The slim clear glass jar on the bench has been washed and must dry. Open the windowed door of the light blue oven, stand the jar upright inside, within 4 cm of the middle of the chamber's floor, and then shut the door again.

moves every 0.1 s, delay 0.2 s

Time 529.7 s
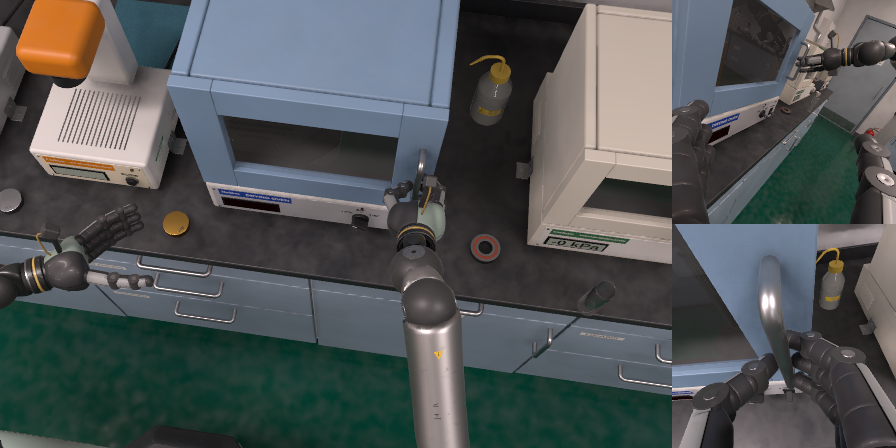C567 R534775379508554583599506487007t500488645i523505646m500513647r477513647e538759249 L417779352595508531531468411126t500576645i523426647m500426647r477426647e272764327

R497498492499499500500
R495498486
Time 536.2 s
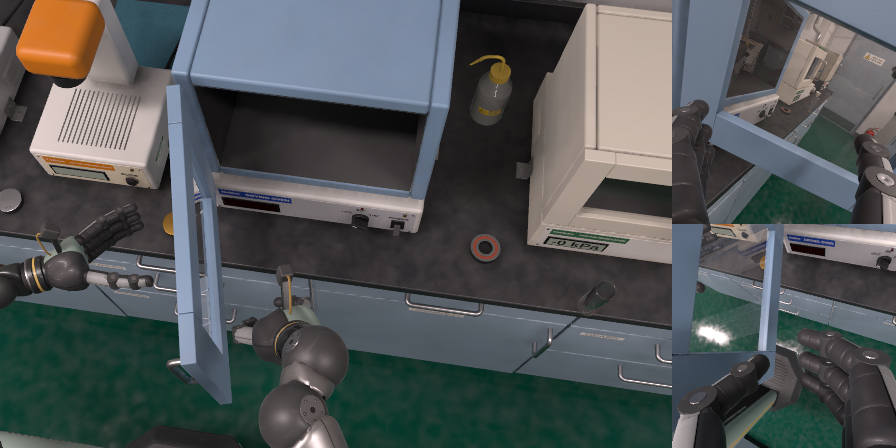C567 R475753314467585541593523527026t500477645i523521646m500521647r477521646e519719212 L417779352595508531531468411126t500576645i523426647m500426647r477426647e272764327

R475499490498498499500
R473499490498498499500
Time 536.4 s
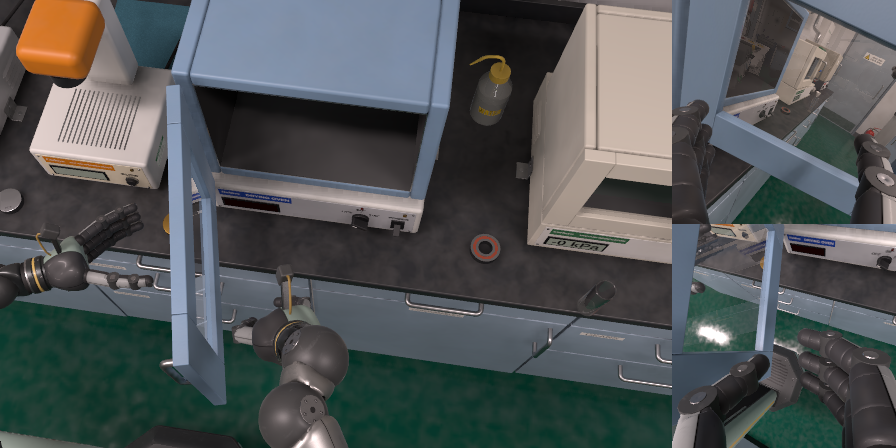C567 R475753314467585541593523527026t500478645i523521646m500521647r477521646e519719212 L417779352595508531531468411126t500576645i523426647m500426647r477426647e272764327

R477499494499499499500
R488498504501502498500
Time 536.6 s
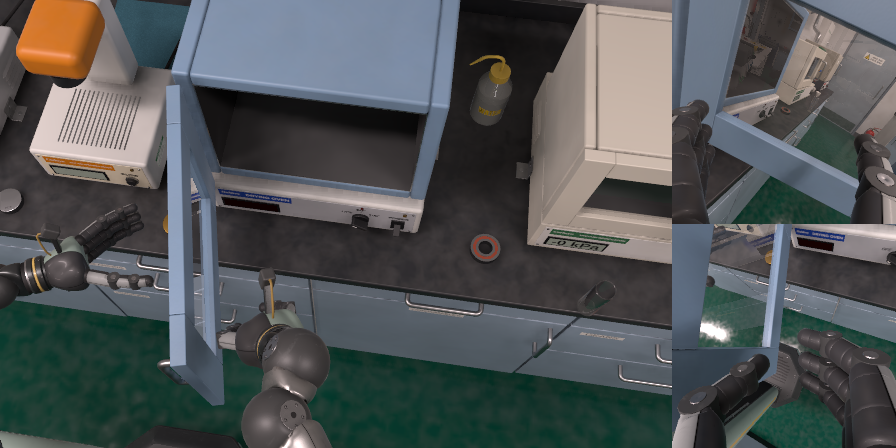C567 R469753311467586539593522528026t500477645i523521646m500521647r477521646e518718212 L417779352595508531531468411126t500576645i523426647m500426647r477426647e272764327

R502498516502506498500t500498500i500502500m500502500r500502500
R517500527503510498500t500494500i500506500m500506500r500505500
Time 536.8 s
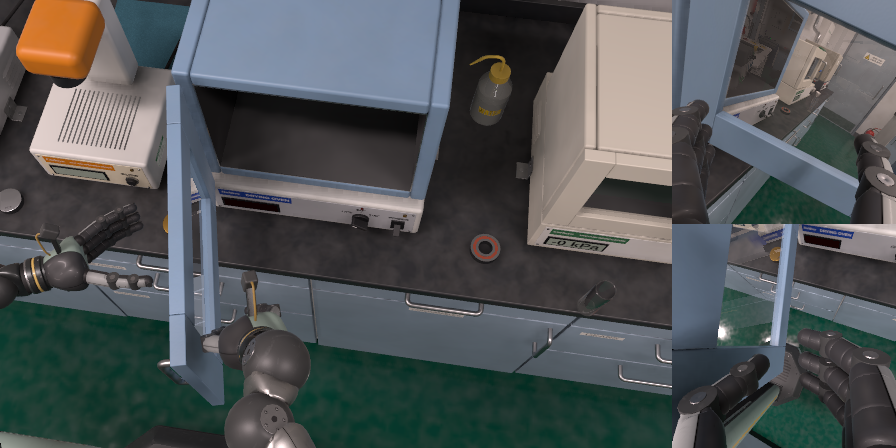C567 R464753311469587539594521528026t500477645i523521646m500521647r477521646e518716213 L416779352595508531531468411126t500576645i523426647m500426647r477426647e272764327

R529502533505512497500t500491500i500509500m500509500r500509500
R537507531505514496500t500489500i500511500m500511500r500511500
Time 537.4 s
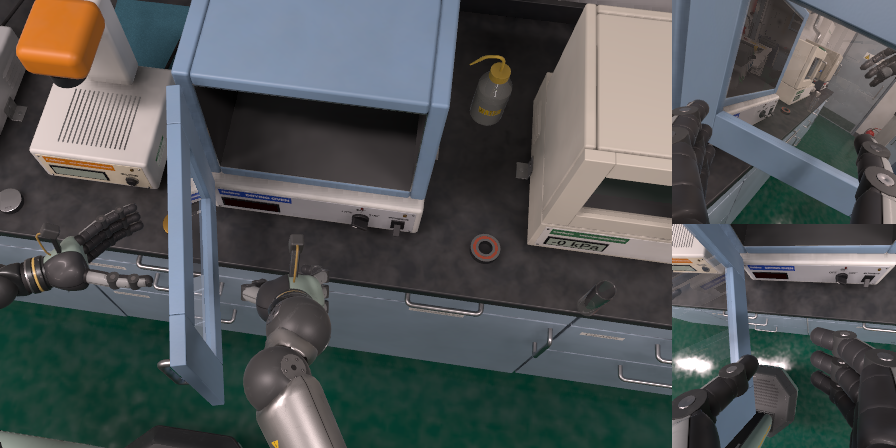C567 R483757330487585551599513503051t500465645i523534647m500534647r477534647e515708219 L417779352595508531531468411126t500576645i523426647m500426647r477426647e272764327

R544521518503515495500
R544522516503515495500
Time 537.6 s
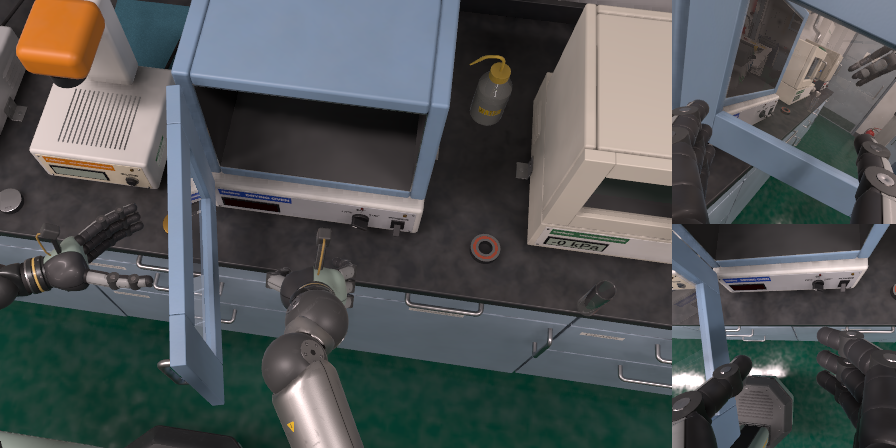C567 R493761335495584554599510493061t500460645i523539647m500539647r477539647e516707222 L417779352595508531531468411126t500576645i523426647m500426647r477426647e272764327

R545522514503515495500
R546523512502514495500
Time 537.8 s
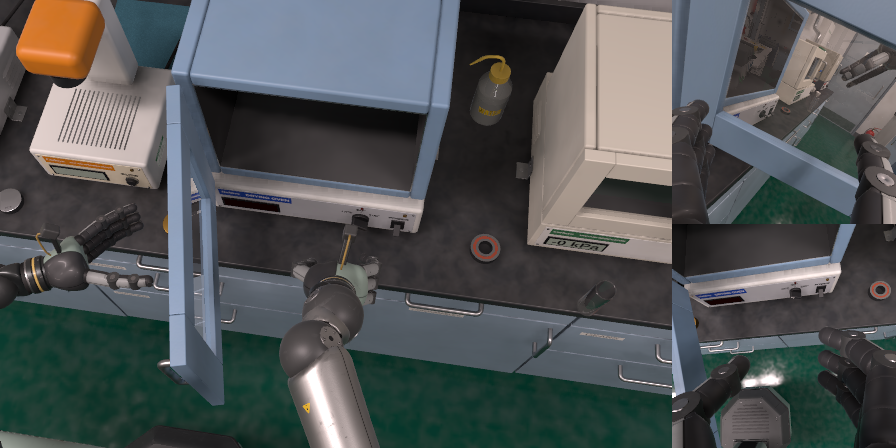C567 R503766339504583555598507482063t500459645i523540647m500539647r477539647e517707225 L417779352595508531531468411126t500576645i523426647m500426647r477426647e272764327

R546524512502514495500
R545525510502514495500
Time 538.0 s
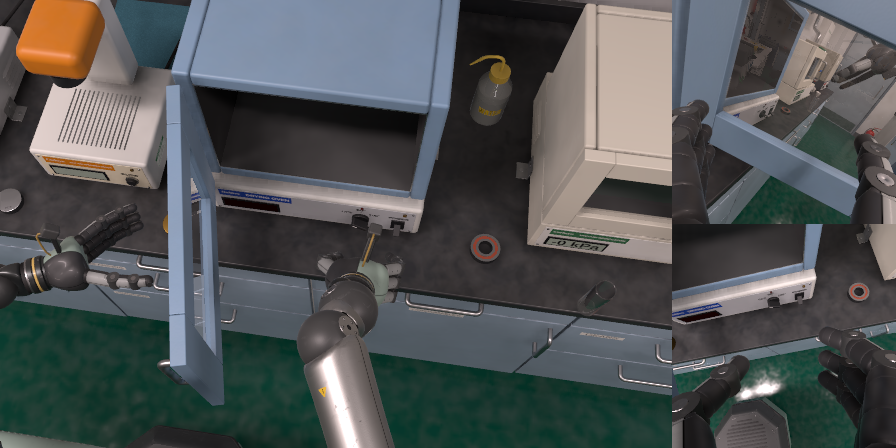C567 R513771343513582556596504472063t500459645i523540647m500540647r477539647e518708228 L417779352595508531531468411126t500576645i523426647m500426647r477426647e272764327

R545525508502514495500
R545526507502514496500
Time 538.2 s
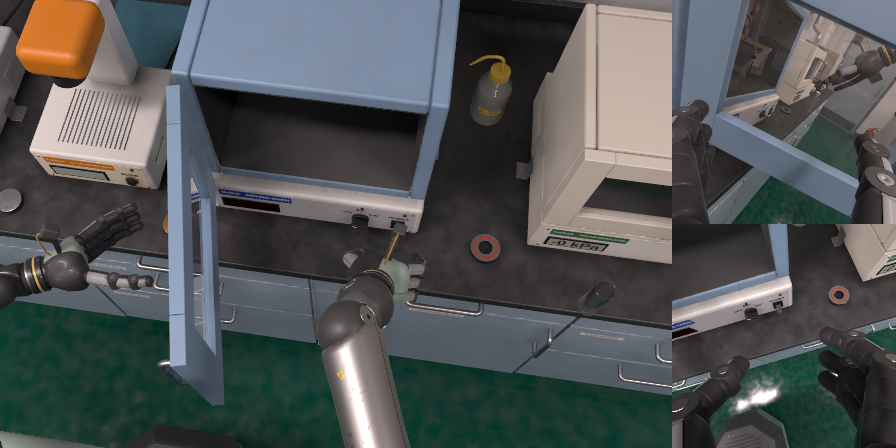C567 R523776345521581555593502462063t500459645i523540647m500540647r477539647e520708231 L417779352595508531531468411126t500576645i523426647m500426647r477426647e272764327

R545526506502514496500
R545526504502514496500
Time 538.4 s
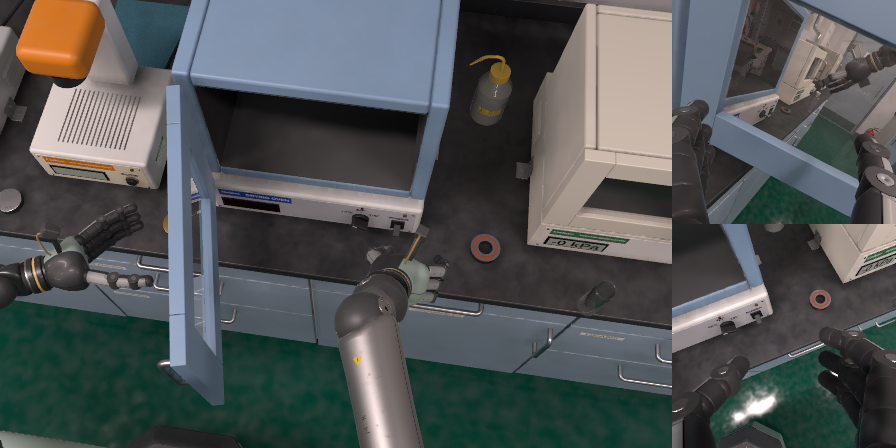C567 R531781347527580554589500455063t500459645i523540647m500540647r477539647e521710235 L417779352595508531531468411126t500576645i523426647m500426647r477426647e272764327

R546526502503513495500
R546527500503513495500
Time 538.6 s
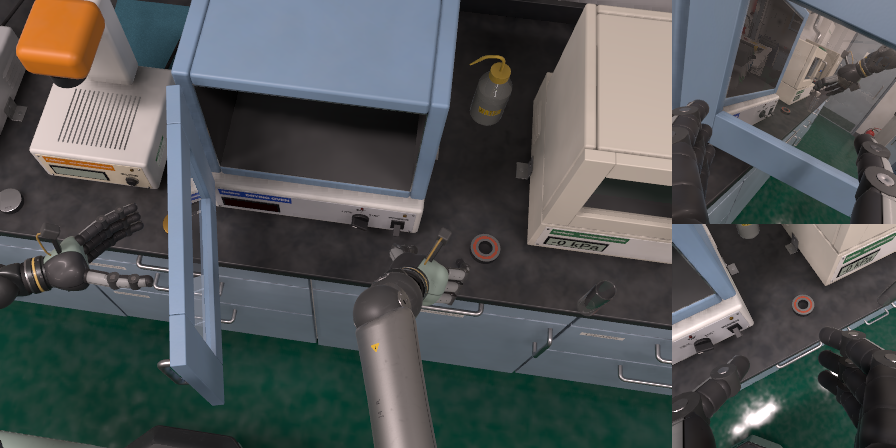C567 R544788349536578551583498444063t500459645i523540647m500540647r477539647e523712239 L417779352595508531531468411126t500576645i523426647m500426647r477426647e272764327

R545528499503513495500
R544527498504513495500
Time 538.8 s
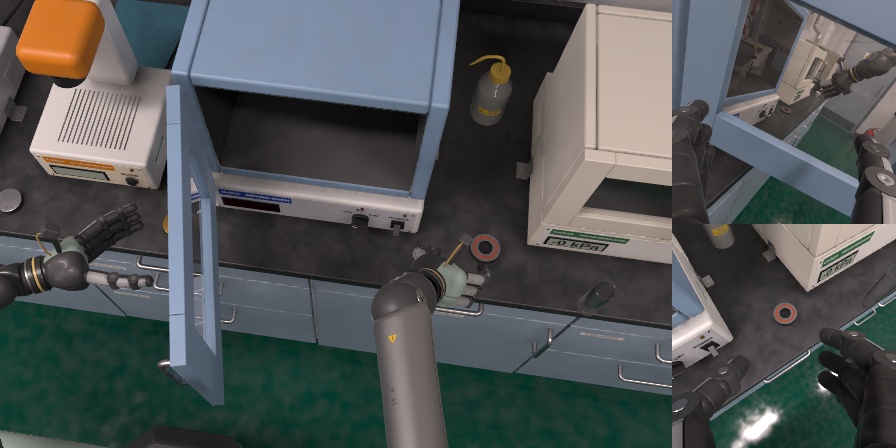C567 R554794350544576548577496436063t500459645i523540647m500540647r477539647e525714243 L417779352595508531531468411126t500576645i523426647m500426647r477426647e272764327

R545527496504513494500
R544527494505513494500
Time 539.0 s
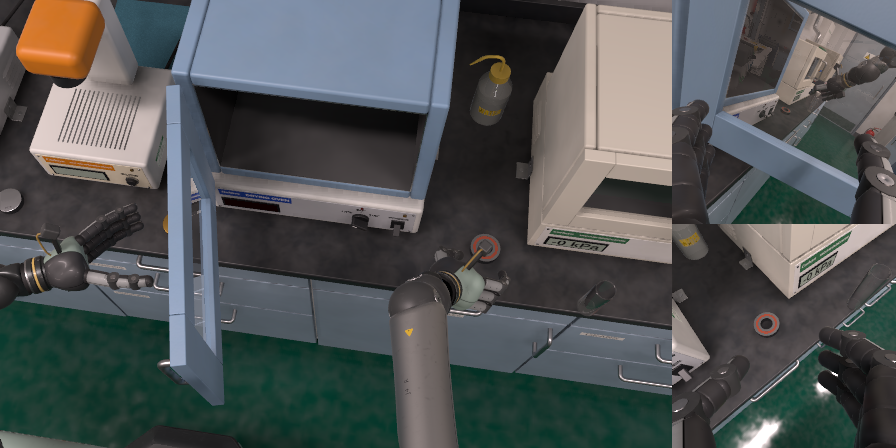C567 R564800350551573545570495429063t500459645i523540647m500540647r477539647e527718247 L417779352595508531531468411126t500576645i523426647m500426647r477426647e272764327

R544526492506512494500
R545526489506512493500
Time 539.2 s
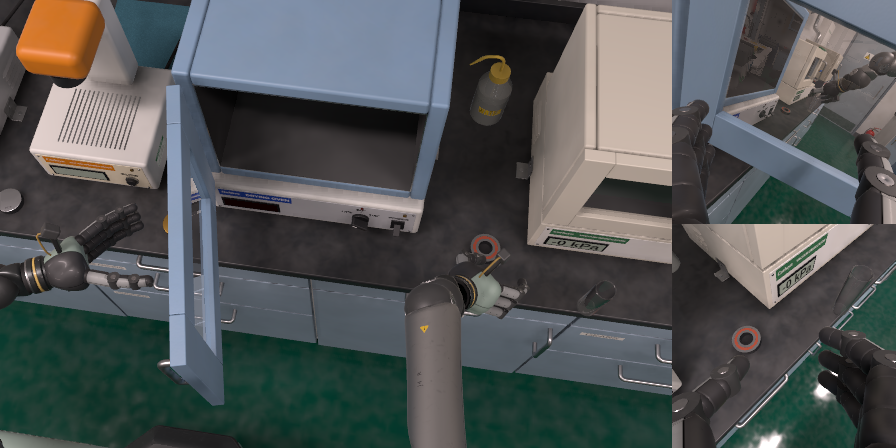C567 R575807349558570542562495422063t500459645i523540647m500540647r477539647e529722250 L417779352595508531531468411126t500576645i523426647m500426647r477426647e272764327

R544525487506512492500
R542523486507512491500
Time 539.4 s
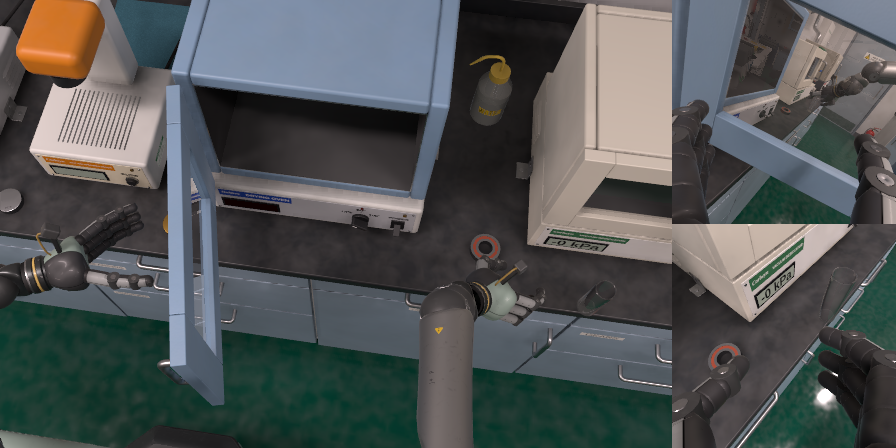C567 R585812347565566539555496416063t500459645i523540647m500540647r477539647e531726252 L417779352595508531531468411126t500576645i523426647m500426647r477426647e272764327

R538520485507511491500
R529514487506509493500
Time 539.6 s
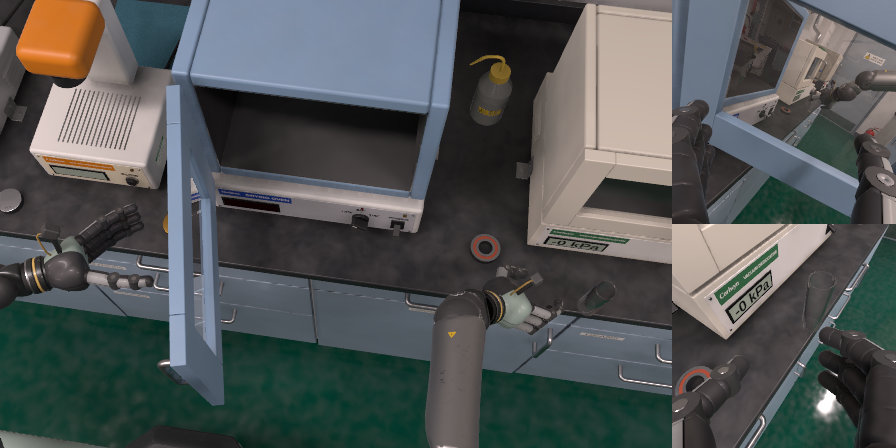C567 R595818344572560535547496412063t500459645i523540647m500540647r477539647e533732254 L417779352595508531531468411126t500576645i523426647m500426647r477426647e272764327

R518508491504506495500
R507503495
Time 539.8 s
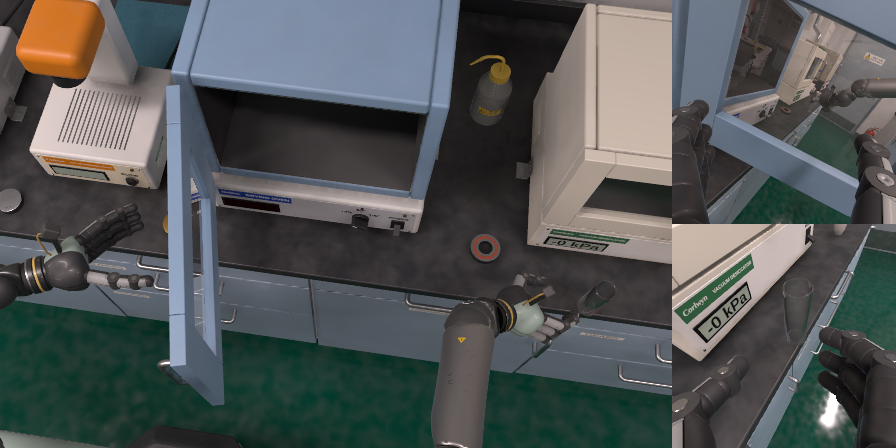C567 R602822342577555533541498409063t500459645i523540647m500540647r477539647e535737256 L417779352595508531531468411126t500576645i523426647m500426647r477426647e272764327

R501500497
hold
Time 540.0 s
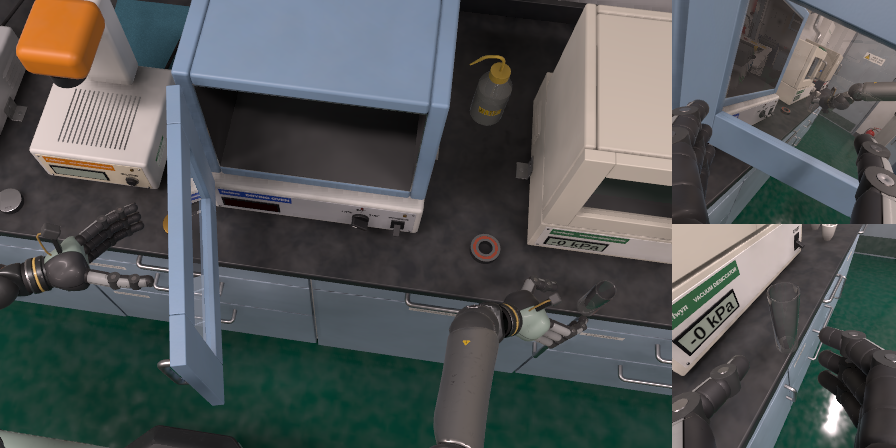C567 R607824340581551530536499407063t500459645i523540647m500540647r477539647e535740257 L417779352595508531531468411126t500576645i523426647m500426647r477426647e272764327

hold
R502500500t500499500i500501500m500501500r500502500
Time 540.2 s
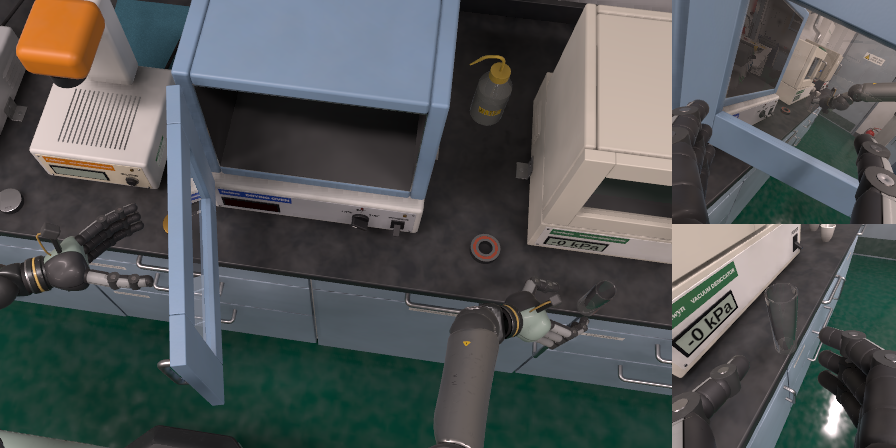C567 R607824340581550530536499407063t500459645i523540647m500540647r477539647e535740257 L417779352595508531531468411126t500576645i523426647m500426647r477426647e272764327

R507503502
R514507504501499500500
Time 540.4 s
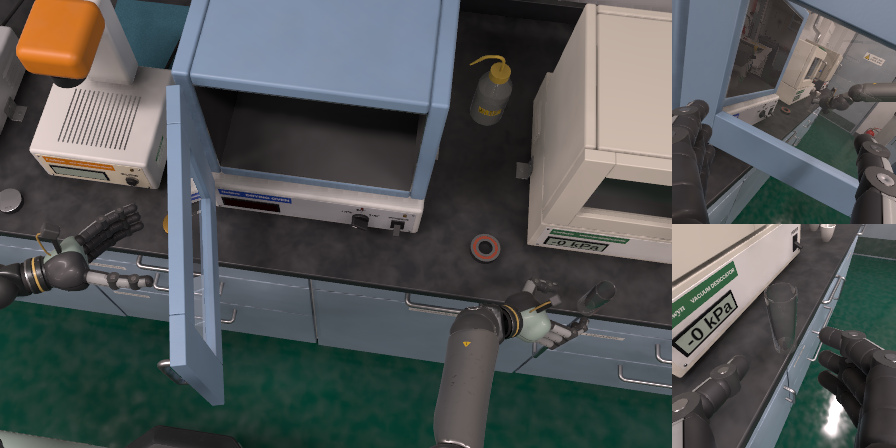C567 R607824340581550530536499407063t500459645i523540647m500540647r477539647e535740257 L417779352595508531531468411126t500576645i523426647m500426647r477426647e272764327

R520509506t500502500i500498500m500498500r500498500
R523509506500499500500t500505500i500495500m500495500r500495500
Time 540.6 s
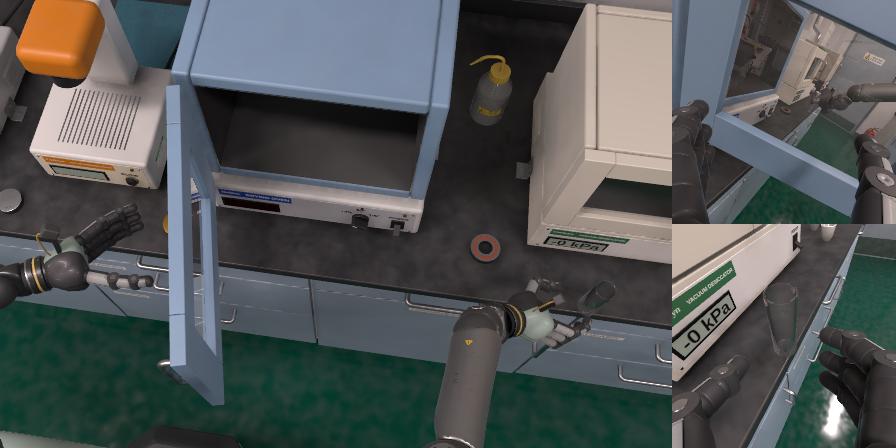C567 R609825340581550530536499407064t500458645i523540647m500540647r477540647e535741258 L417779352595508531531468411126t500576645i523426647m500426647r477426647e272764327

R522507507500499500500
R519503507501499500500t500505500i500495500m500495500r500495500
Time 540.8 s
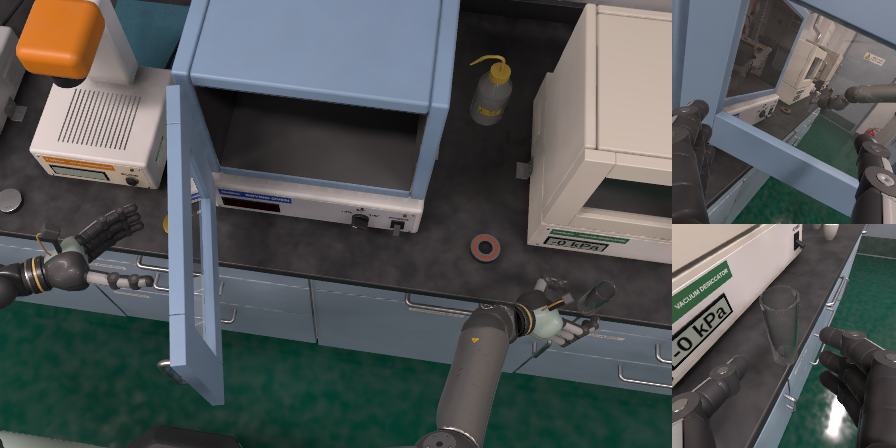C567 R615828342581550531536500407063t500459645i523540647m500539647r477540647e535742261 L417779352595508531531468411126t500576645i523426647m500426647r477426647e272764327

R516500507t500505500i500495500m500495500r500495500
R511498504500499500500t500505500i500495500m500495500r500495500
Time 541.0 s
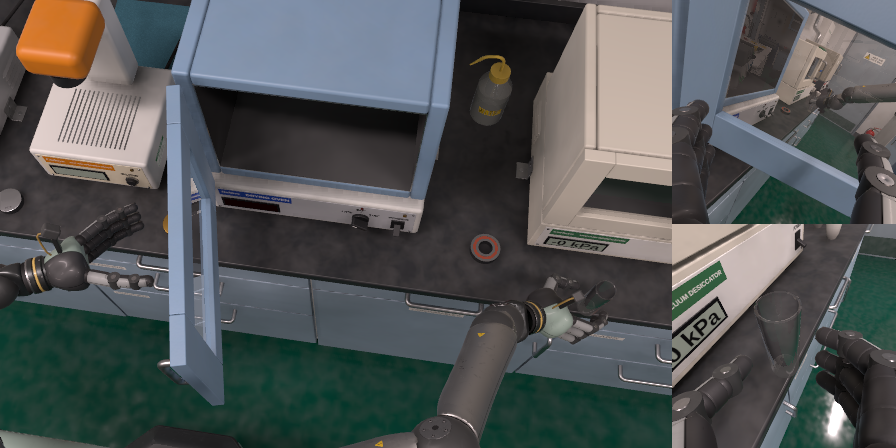C567 R620830344580550532537500407057t500462645i523536647m500536647r477537647e535744266 L417779352595508531531468411126t500576645i523426647m500426647r477426647e272764327

R506498502t500505500i500495500m500495500r500495500
Rt500505500i500495500m500495500r500495500
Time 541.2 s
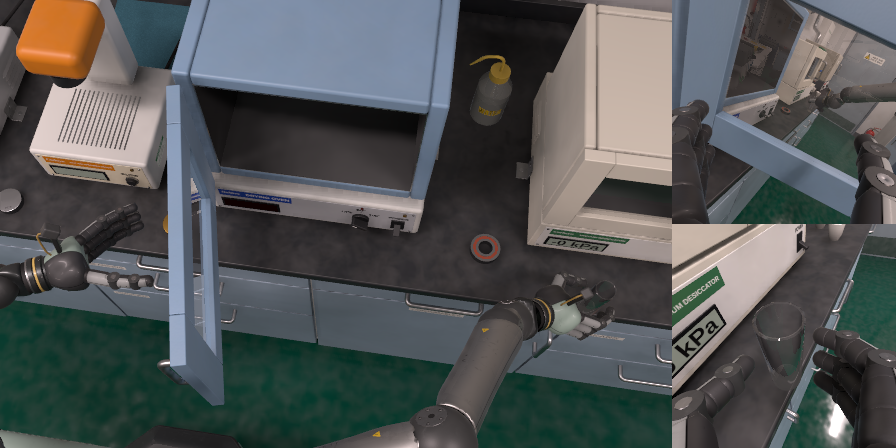C567 R623830346580550532537500407052t500464645i523534647m500534647r477534647e534745269 L417779352595508531531468411126t500576645i523426647m500426647r477426647e272764327

Rt500505500i500495500m500495500r500495500
Rt500505500i500495500m500495500r500495500
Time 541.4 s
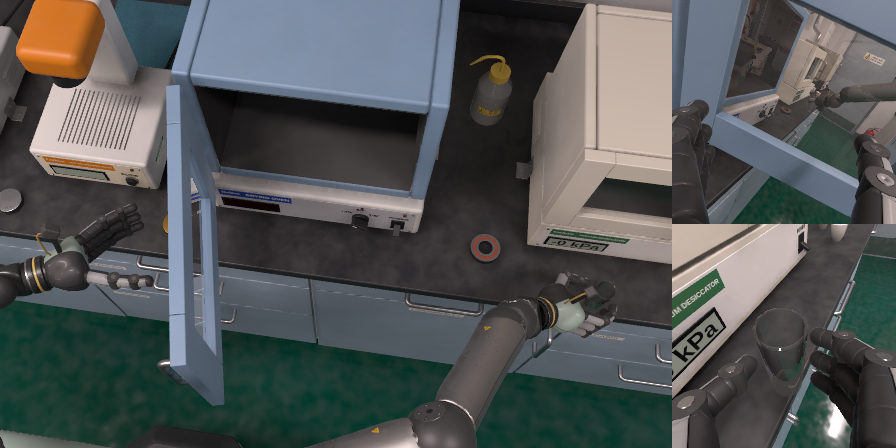C567 R625830346580551533538500407047t500467645i523531647m500531647r477532647e534746271 L417779352595508531531468411126t500576645i523426647m500426647r477426647e272764327

Rt500505500i500495500m500495500r500495500
Rt500505500i500495500m500495500r500495500
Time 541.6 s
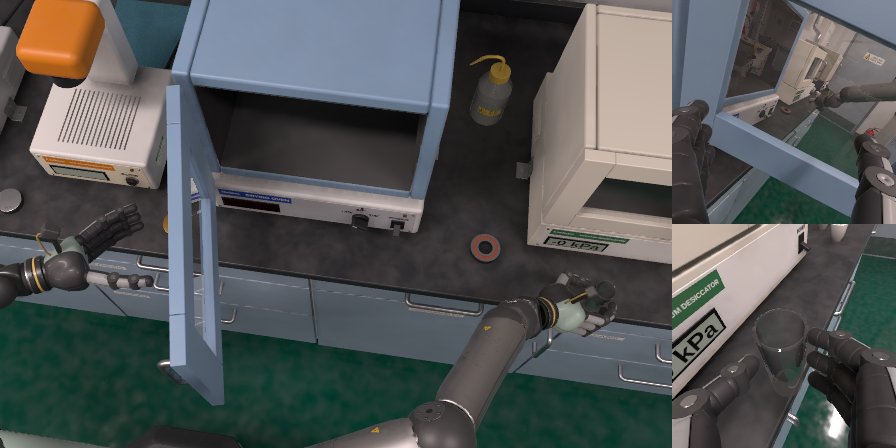C567 R625830346580551533538500407041t500469645i523528647m500528647r477529647e534746271 L417779352595508531531468411126t500576645i523426647m500426647r477426647e272764327

Rt500505500i500495500m500495500r500495500
Rt500499500i500499500m500500499r500495500
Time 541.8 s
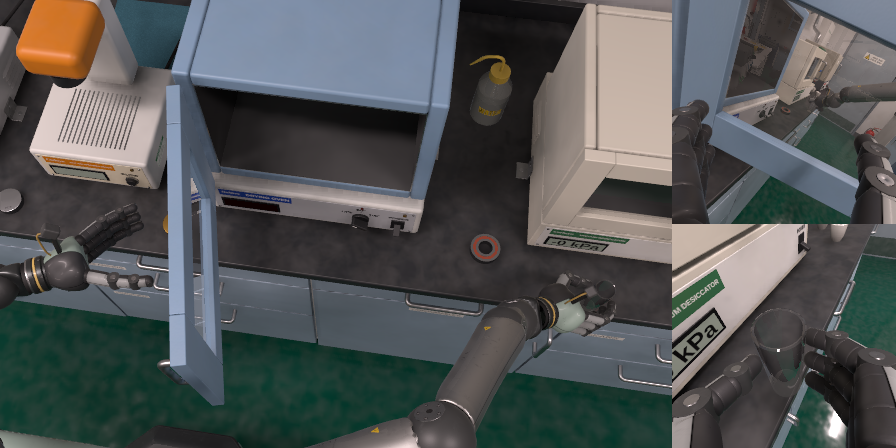C567 R625830346580551533538500407036t500472645i523525647m500526647r477526647e534746271 L417779352595508531531468411126t500576645i523426647m500426647r477426647e272764327

Rr500495500
Rr500495500
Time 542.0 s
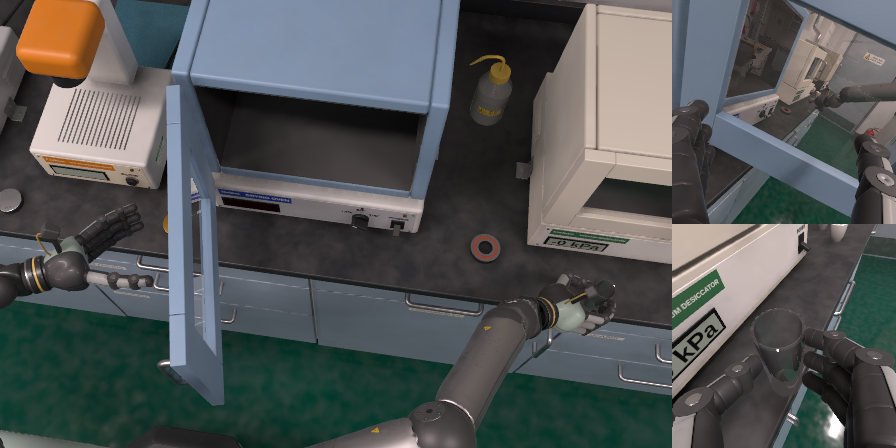C567 R625830346580551533538500407035t500472645i523524647m500525647r477523647e534746271 L417779352595508531531468411126t500576645i523426647m500426647r477426647e272764327

Rt500501500r500495500
Rr500495500
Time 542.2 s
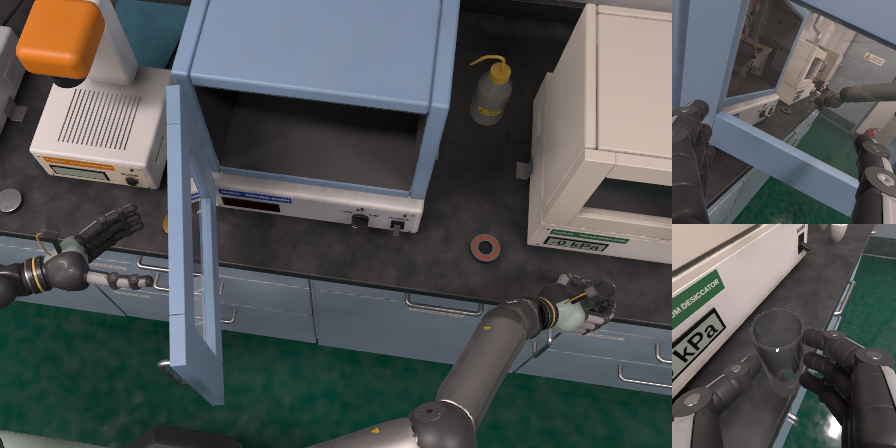C567 R625830346580551533538500407037t500471645i523524647m500525646r477520647e534746271 L417779352595508531531468411126t500576645i523426647m500426647r477426647e272764327

Rm500501501r500499500
Rt500505498i500497499m500499500r500498499
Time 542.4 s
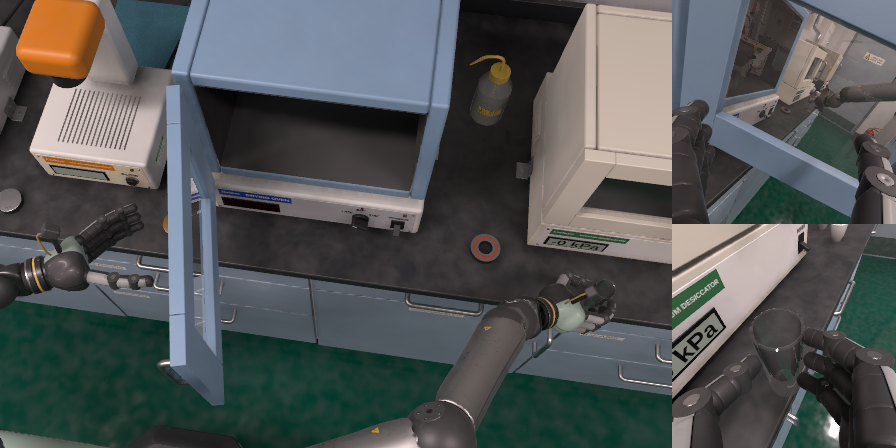C567 R625830346580551533538500407037t500471645i523524647m500525646r477518647e534746271 L417779352595508531531468411126t500576645i523426647m500426647r477426647e272764327

R499498499t500510497i500495498m500497499r500497498
Rt500512497i500494499m500495499r500495498
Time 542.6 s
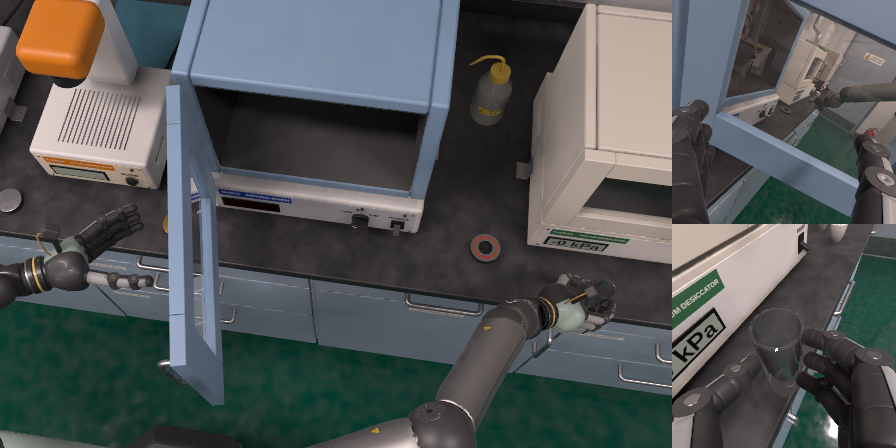C567 R625830346580551533538500407038t500471645i523524647m500526646r477518647e534746271 L417779352595508531531468411126t500576645i523426647m500426647r477426647e272764327

R500497499i500494499r500494498
hold
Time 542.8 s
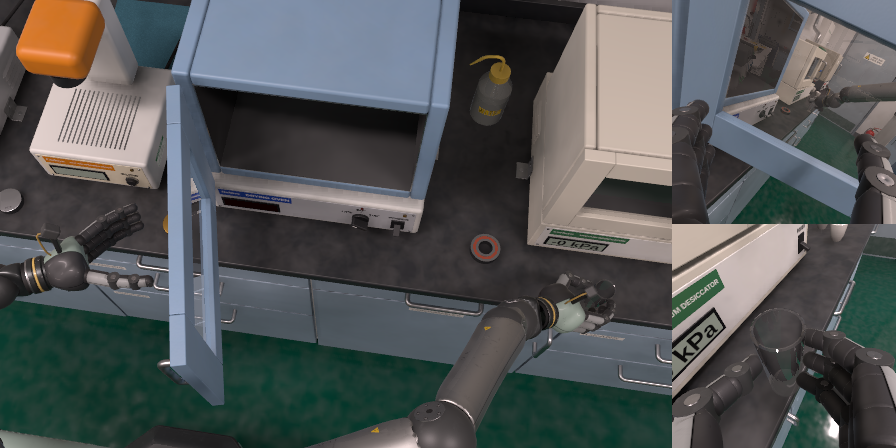C567 R625830346580551533538500407035t500473645i523523646m500525646r477518647e534746271 L417779352595508531531468411126t500576645i523426647m500426647r477426647e272764327

Ri500493498m500495499r500493498
hold
